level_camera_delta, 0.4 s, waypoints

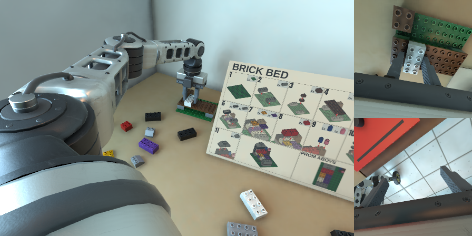R 583 284 -320, 0 100 0, 58 0 -81, 110. L 57 418 617, -1 100 0, 90 0 -43, 37. Base. Head 54 40. Camera 468, 0 65 76, 100 0 0

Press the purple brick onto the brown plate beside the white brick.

R500500500 L474468462500502500540 B500500500
